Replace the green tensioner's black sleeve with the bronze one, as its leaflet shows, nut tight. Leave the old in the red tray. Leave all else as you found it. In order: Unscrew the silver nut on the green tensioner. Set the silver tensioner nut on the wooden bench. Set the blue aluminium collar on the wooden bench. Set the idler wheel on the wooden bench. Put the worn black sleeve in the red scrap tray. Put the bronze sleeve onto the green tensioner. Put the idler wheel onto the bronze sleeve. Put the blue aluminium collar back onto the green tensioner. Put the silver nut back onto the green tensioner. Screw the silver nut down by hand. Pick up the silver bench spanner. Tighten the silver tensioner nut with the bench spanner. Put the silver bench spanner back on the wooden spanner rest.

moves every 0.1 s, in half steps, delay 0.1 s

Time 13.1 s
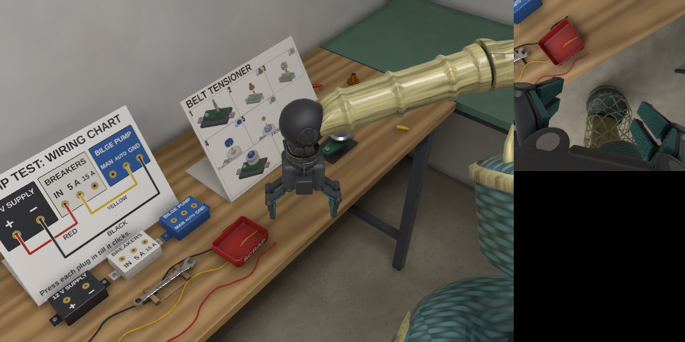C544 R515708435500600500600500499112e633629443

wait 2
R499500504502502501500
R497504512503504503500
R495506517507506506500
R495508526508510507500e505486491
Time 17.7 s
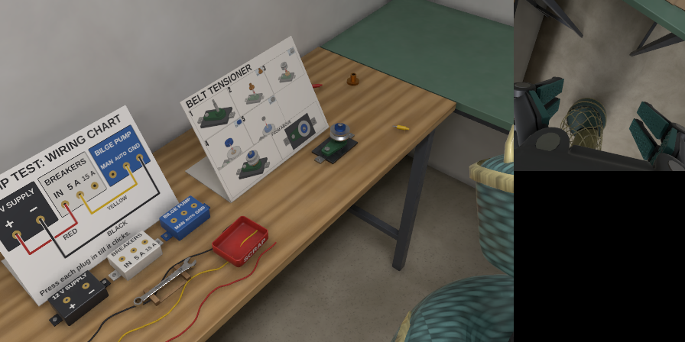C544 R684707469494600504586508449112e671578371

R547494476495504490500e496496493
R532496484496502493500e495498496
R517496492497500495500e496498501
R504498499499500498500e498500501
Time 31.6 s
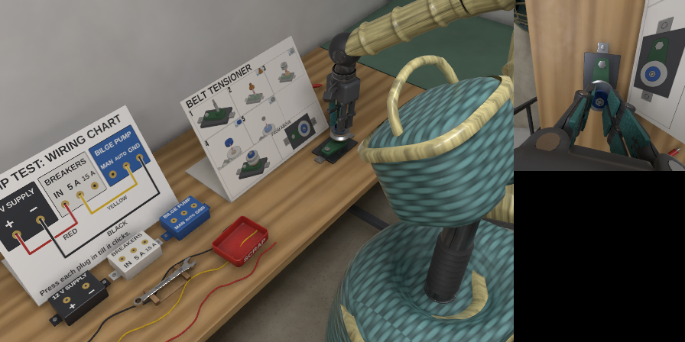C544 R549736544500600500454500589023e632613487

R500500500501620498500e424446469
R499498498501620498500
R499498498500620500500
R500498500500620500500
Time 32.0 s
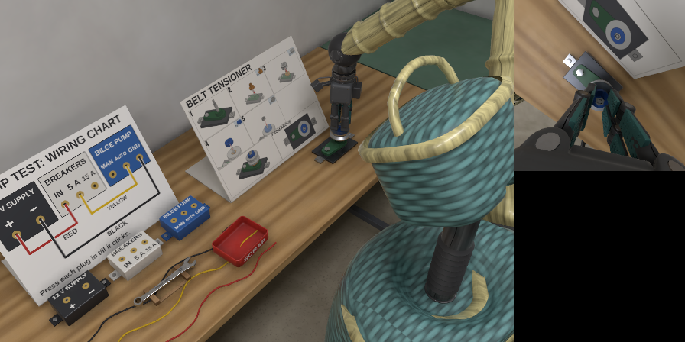C544 R549736544500600500540500592023e616601480

R500498500500620500500
R500498500500620500500
R500498500500620500500e408478467
R498500499501620498500
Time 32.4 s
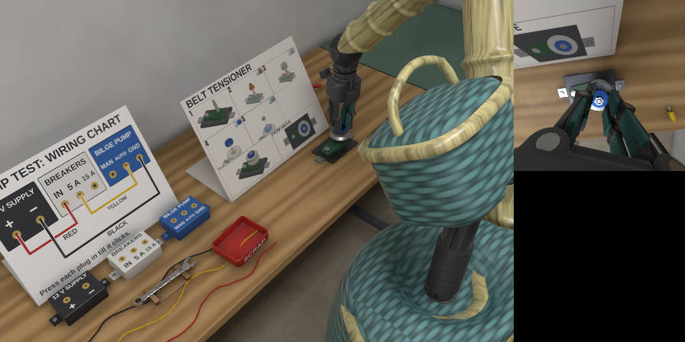C544 R549736544500600500597500525023e595593473

R498500499501620498500
R498500499500618500500e408494471
R501498498500618500500
R502500499500620500500
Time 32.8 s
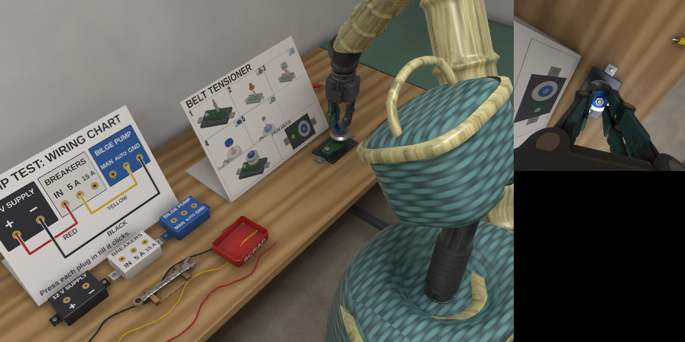C544 R549736544500600500580500441023e575591466

R500502500500604500500
R498502499500582500477
R500502500500550500500
R501502498500522500500
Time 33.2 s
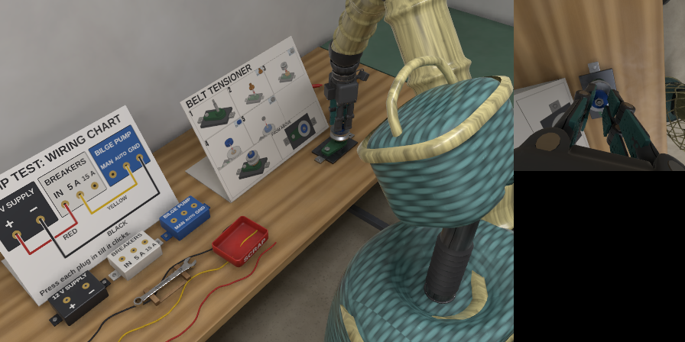C544 R549737544500600500523500403017e557593460

hold
hold
hold
R501500498501450498500e544492515
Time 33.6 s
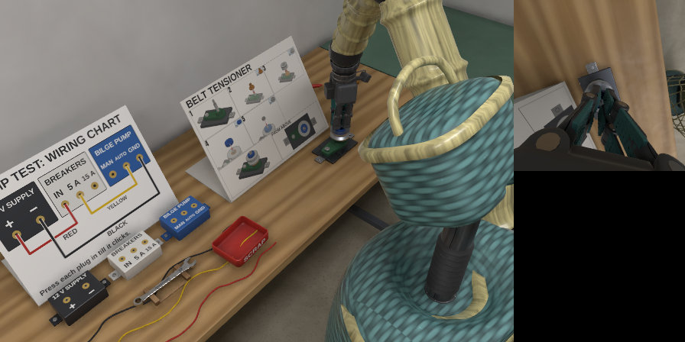C544 R549737544500600500517500402008e554593460

R501500498500400500500
R501500498498378501500
R501500498498376501500
R501500498500376500500
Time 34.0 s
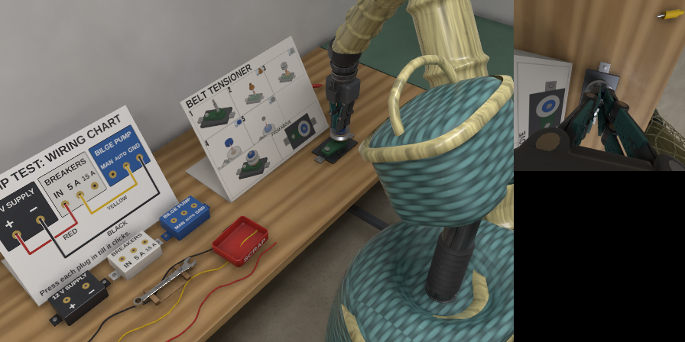C544 R549737544501600500576500435008e567591464

R501500498499378502500
R501500498498378501500
R501500498498378501500e611522539
R501500498498378501500
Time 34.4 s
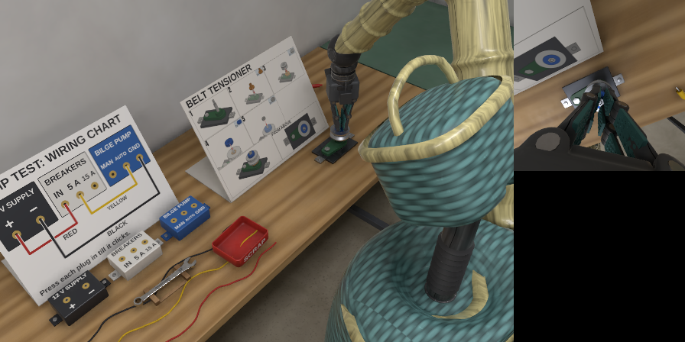C544 R549737544501600500598499519008e587592470

R501500498499378502500
R501500498499376502500
R501500498498378501500e603548539
R501500498498376501500
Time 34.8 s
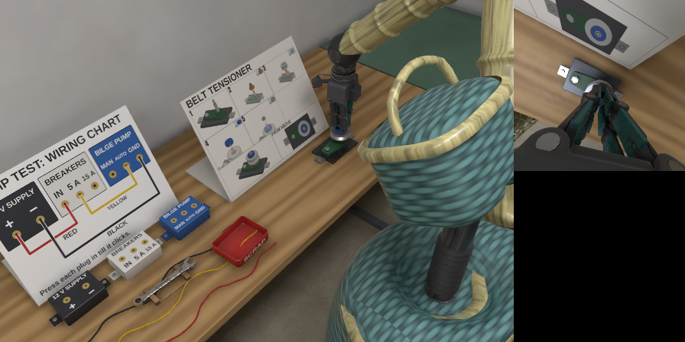C544 R549737544501600501547499588008e608598477

R501500498499376502500
R501500498499376502500e587560536
R501500498499378502500
R501500498499380502500e574564530
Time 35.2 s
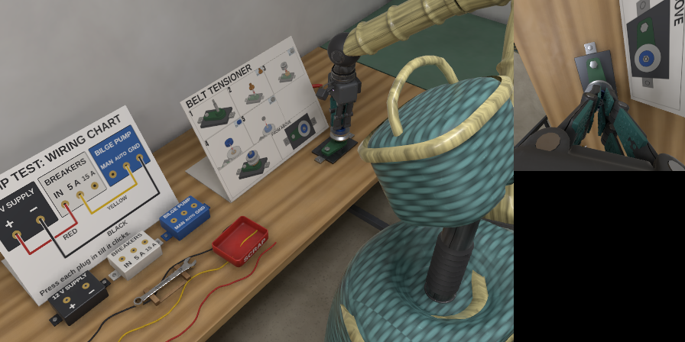C544 R549737544501600500460500592008e627609485

R501500498499384502500
R501500498498398499500
R501500498498418499516e539546518
R501500498499452502500
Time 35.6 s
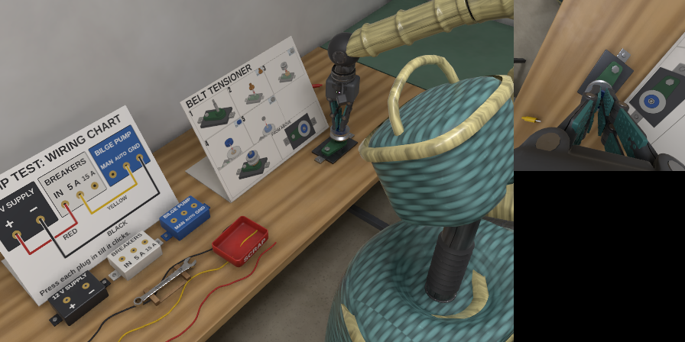C544 R549737544501600500407500537008e639620490

R501500498499484502500
hold
R496496499500506500500
R498496499500542500500
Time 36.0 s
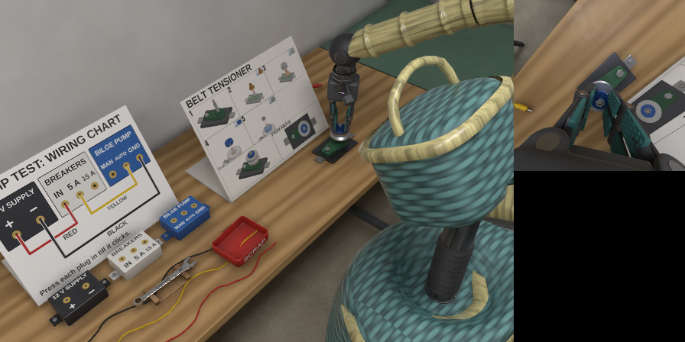C544 R549737544500600500403500524024e642624491

R500498500500586500500
R498498499501610498500e452448480
R498498499501614498500
R501498498500616500500
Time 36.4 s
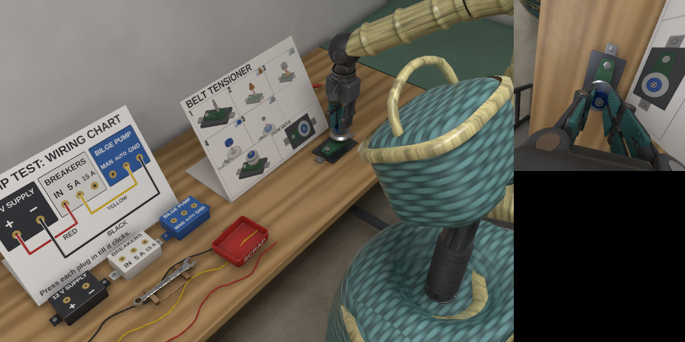C544 R549737544500600500436500577024e636617488

R501498498500620500500
R501498498500620500500e426446470
R498498499501620498500
R500498500501620498500
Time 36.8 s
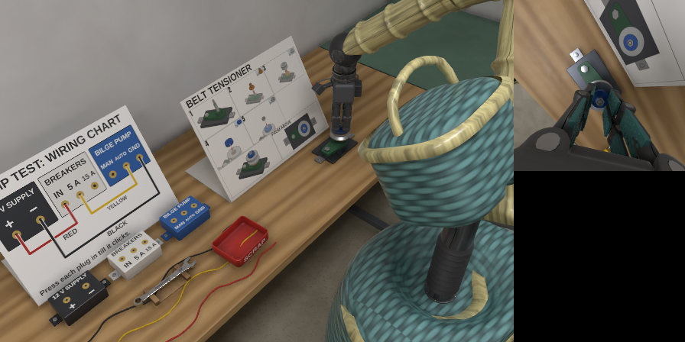C544 R549736544500600500519500598024e621605482

R500500500500618500500e414460466
R498500499500620500500
R501498498500620500500e408470467
R498498499501620498500
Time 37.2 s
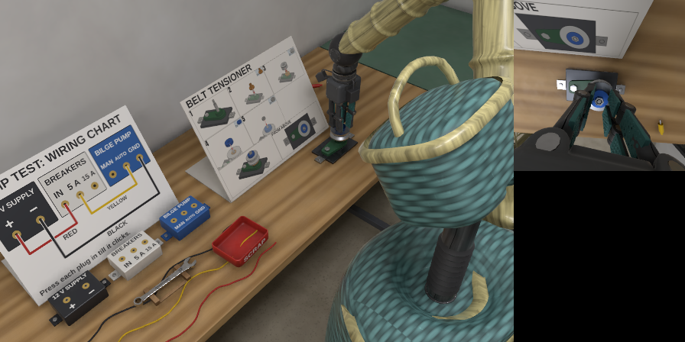C544 R549737544500600500589500546024e602595475

R498498499501618498500
R500500500500620500500e407488468
R500500500500620500500
R502500499500620500500
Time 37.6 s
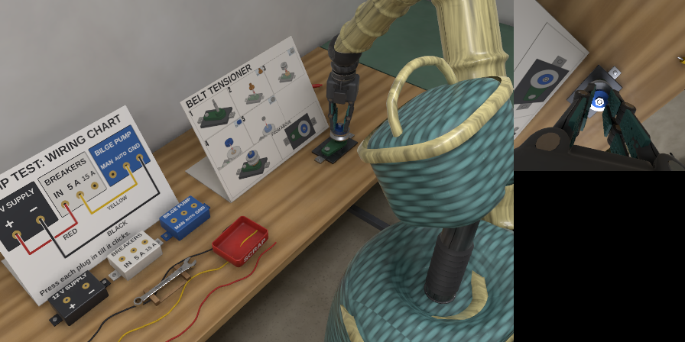C544 R549736544500600500591500459024e581591468

R499500498501618498500e407504470
R499500498500604500500
R500502500500582500476
R502502501500550500500
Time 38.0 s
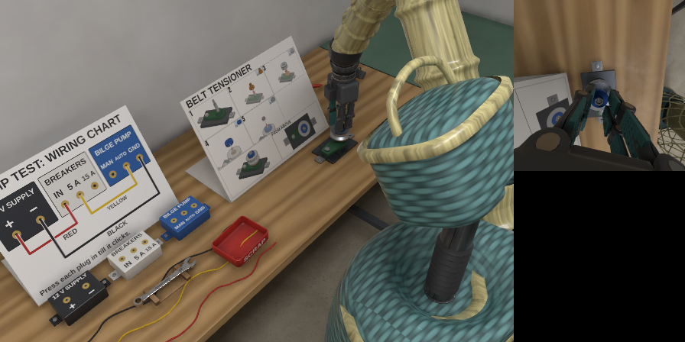C544 R549736544500600500534500406024e562592462

R500500500500522500500
hold
R501498498
R501498498500464500500
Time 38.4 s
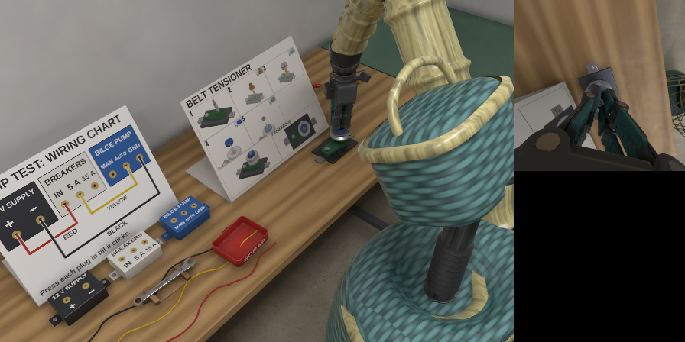C544 R549737544500600500517500402008e556593460

R501498498500414500500
R501498498500386500500
R501498498500378500500
R501498498498378499500
